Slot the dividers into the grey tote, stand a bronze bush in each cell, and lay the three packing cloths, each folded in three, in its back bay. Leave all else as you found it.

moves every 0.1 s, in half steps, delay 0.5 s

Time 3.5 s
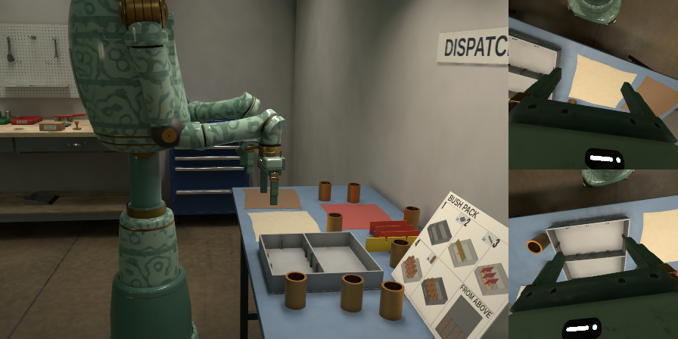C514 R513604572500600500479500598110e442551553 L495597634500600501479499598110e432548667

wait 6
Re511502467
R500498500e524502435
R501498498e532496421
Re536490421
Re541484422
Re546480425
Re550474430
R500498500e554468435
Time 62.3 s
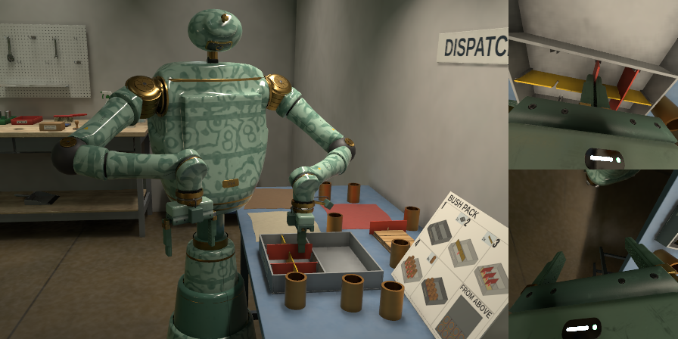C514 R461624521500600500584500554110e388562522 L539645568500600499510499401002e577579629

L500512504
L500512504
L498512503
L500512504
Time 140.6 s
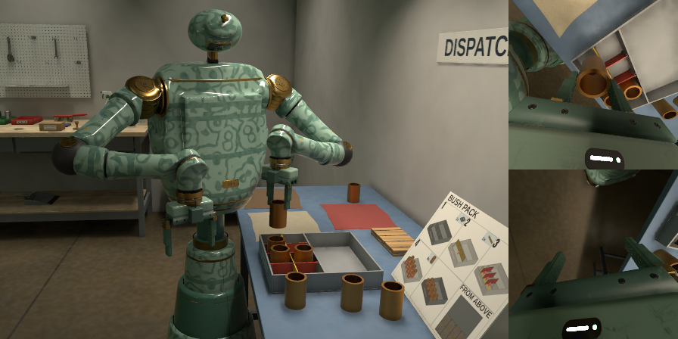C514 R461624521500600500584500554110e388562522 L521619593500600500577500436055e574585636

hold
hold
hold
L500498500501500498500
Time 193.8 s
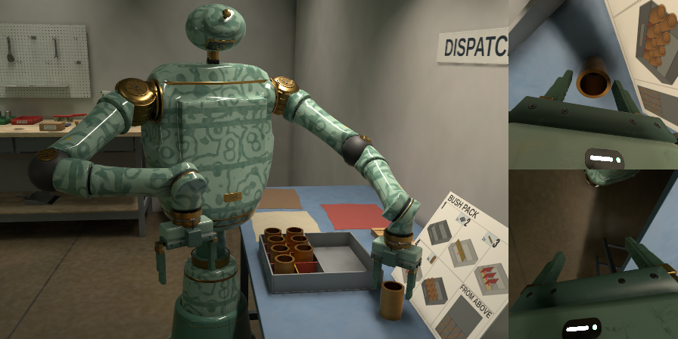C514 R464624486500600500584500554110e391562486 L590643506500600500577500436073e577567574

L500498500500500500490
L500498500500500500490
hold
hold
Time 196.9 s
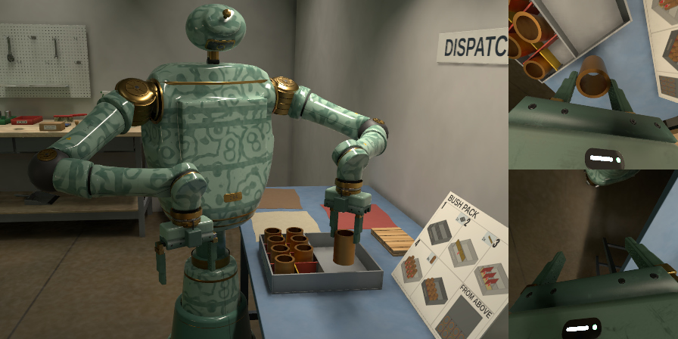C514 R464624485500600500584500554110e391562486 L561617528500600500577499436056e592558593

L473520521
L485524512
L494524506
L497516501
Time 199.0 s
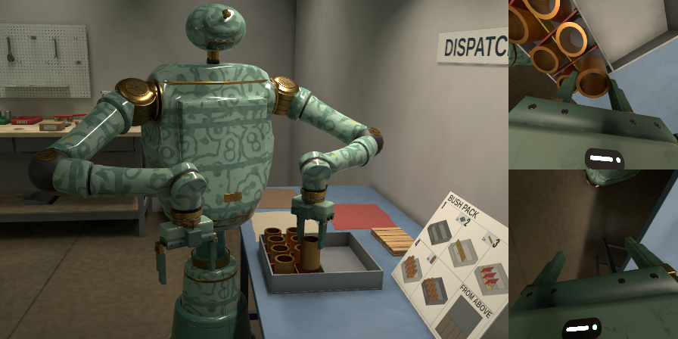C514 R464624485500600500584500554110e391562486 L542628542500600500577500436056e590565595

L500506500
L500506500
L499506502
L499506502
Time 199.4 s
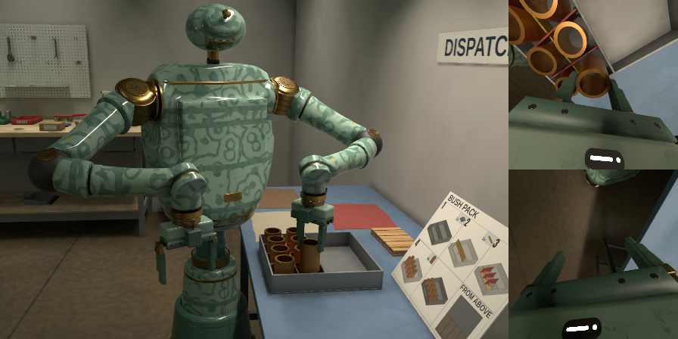C514 R464624486500600500584500554110e391562486 L542631542500600500577500436056e589567596

L499506502
L500506500
L500506500
L497506501
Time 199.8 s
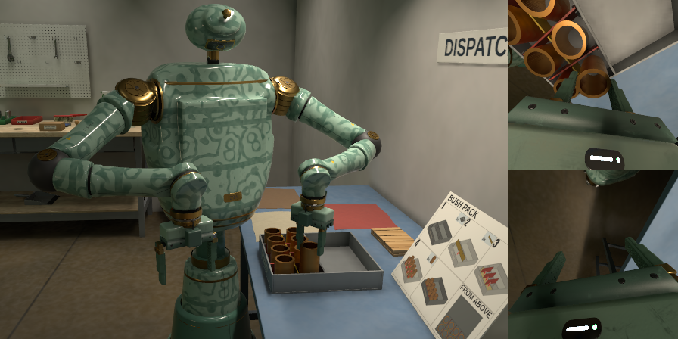C514 R464624486500600500584500554110e391562486 L542633542500600500577500436056e589568596

L497508501
L499508502
L499506502
L500506500
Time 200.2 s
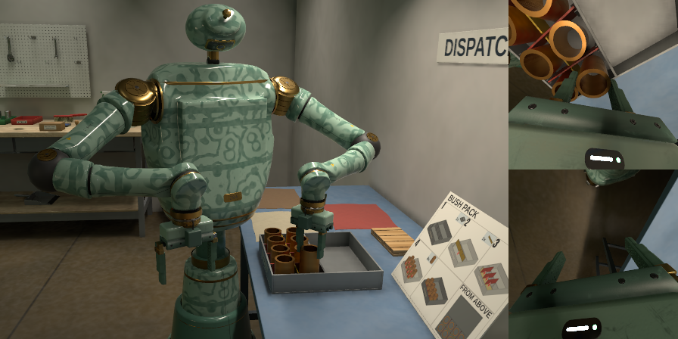C514 R464624486500600500584500554110e391562486 L542636542500600500577500436056e588569596

L500506500
L499506502
L499506502
L499506502
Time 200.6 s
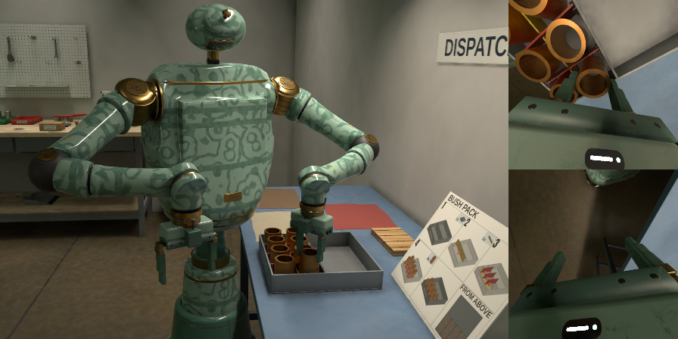C514 R464624485500600500584500554110e391562486 L542638542500600500577500436056e587570597

L500506500
L500506500
L500506500
L500496500
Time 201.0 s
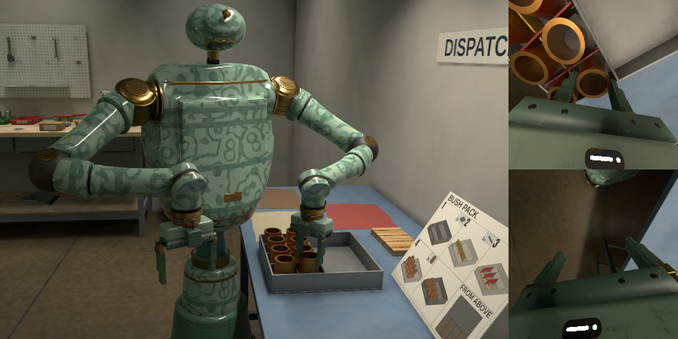C514 R464624485500600500584500554110e391562486 L542641542500600500577500436056e587572597

hold
hold
L499496502
hold
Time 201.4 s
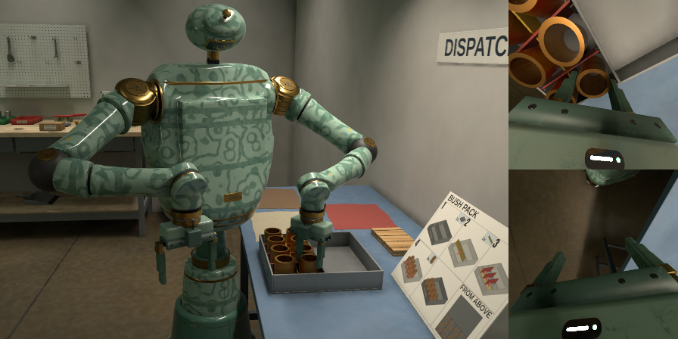C514 R464623486500600500584500554110e391562486 L542642542500600500577500436056e586572597

hold
L499498502500500500512
hold
hold
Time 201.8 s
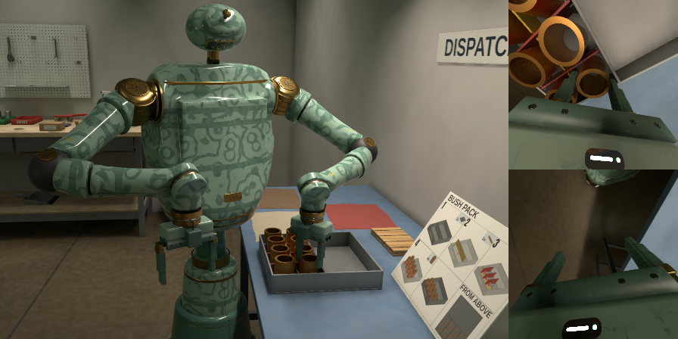C514 R464624485500600500584500554110e391562486 L542642542500600500577500436056e586572597

L500500500
hold
hold
L501492503
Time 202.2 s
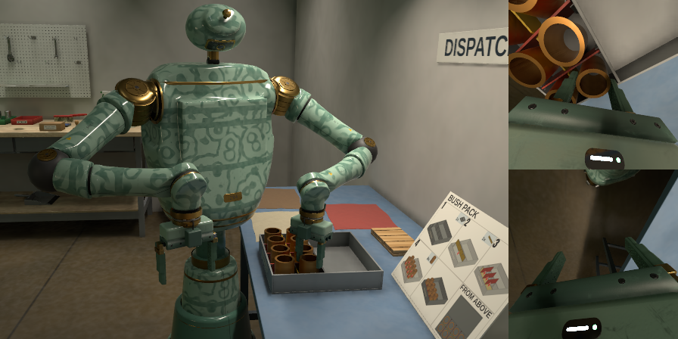C514 R464623485500600500584500554110e391562486 L542642542500600500577500436068e586572597

L501482503
L501470503500496500500
L501460503500494500495
L499454506502488501500
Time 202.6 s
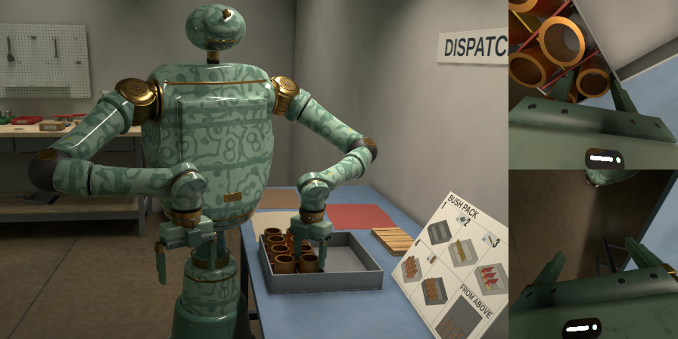C514 R464624486500600500584500554110e391562486 L542642542500600500577500436068e586572597

L499452509503482499494
L499454513501474498500
L498458515500470500495
L498466515502470501500
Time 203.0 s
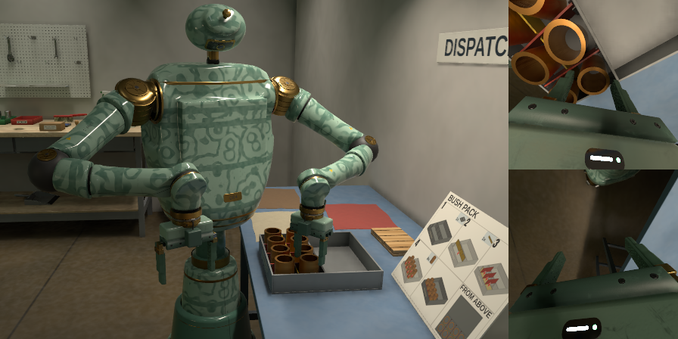C514 R464624486500600500584500554110e391562486 L542638543500600500578500437068e588570597

L499472513502474501500
L498480511500482500500
L499486506500488500500
hold
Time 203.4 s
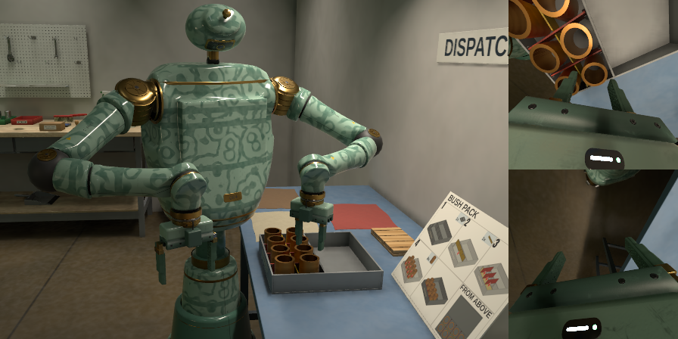C514 R464624486500600500584500554110e391562486 L542629544501600500585500447057e590565597

L501498503502498501497
L500500500500500500497
L500498500
hold
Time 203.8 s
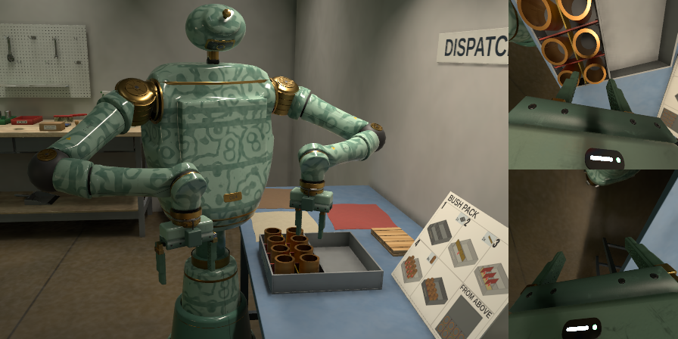C514 R464624486500600500584500554110e391562486 L542623547500600500593500464052e592562598

hold
hold
B500500501
B500500506
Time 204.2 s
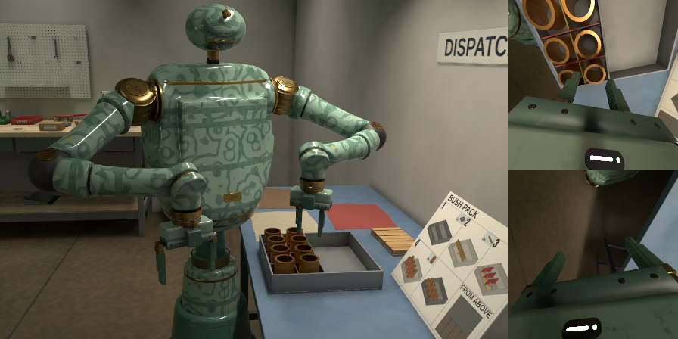C514 R464624486500600500584500554110e391562486 L542622547500600500594500467049e592561598

B500499512
B499499519
B499499526
B499498532
B498498538
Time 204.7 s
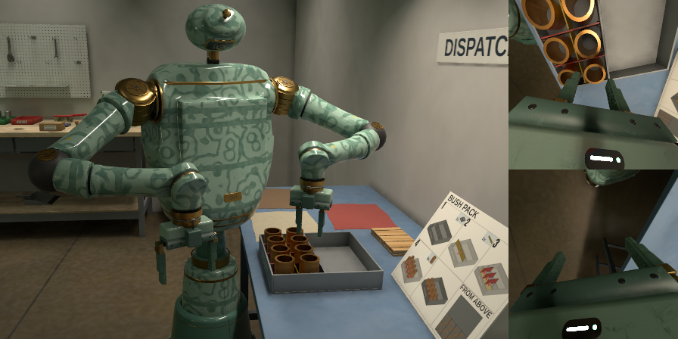C514 R464624486500600500584500554110e392562486 L542622547500600500594500467049e593561598

B498498544
B498497550
B498497555
B498497560
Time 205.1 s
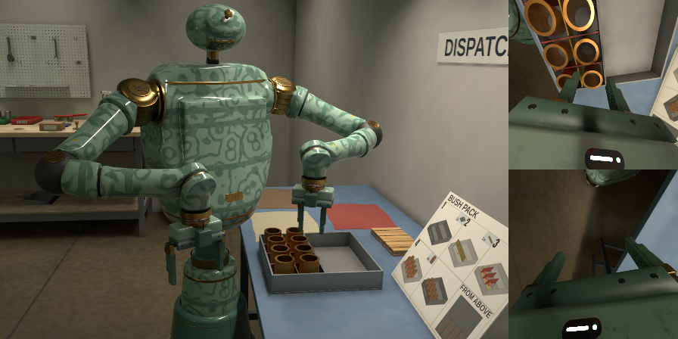C514 R470623486500600500581500559110e397562482 L544622552500600500596500473049e592561605

B498496565
B498496569
B498496573
B497496577
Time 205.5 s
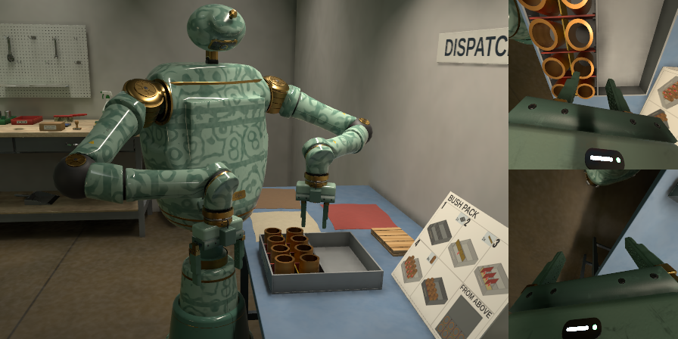C514 R483624487500600500572500569110e410562474 L547622563500600500599500486049e588561620

B497496580
B497496582
B497495584
B497495586
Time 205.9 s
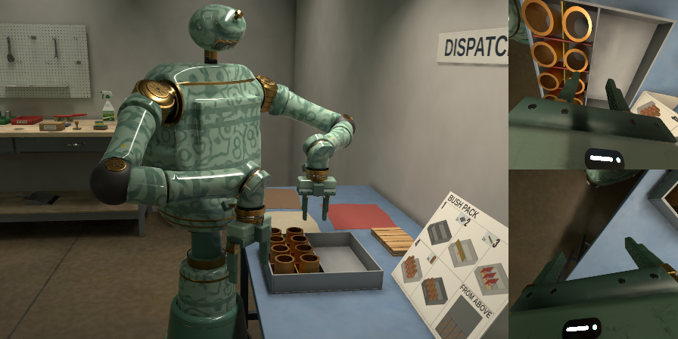C514 R501624492500600500557500582110e431562465 L549622579500600500600500505049e578561642

B497495587
B497495588
B497495588
B497495587
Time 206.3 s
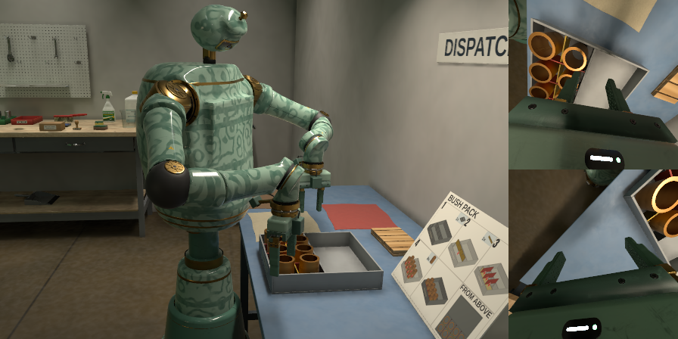C514 R522624503500600500536500593110e459562461 L548622599500600500596500529049e561561667

B497495585
B497496584
B498496583
B498495580
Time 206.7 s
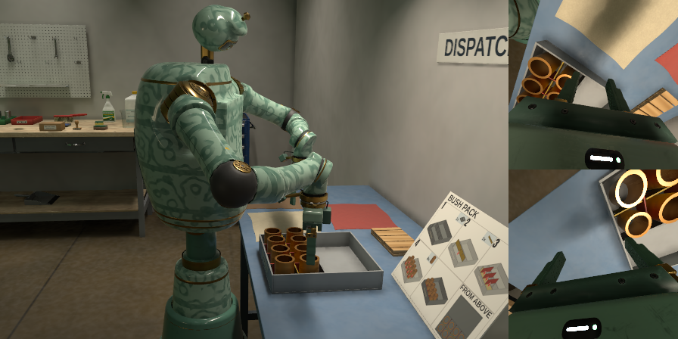C514 R540624520500600500511500599110e491562463 L541622619500600500585500552049e537561688

L500500500 B497496577
B497496573
B498496569
B498496565
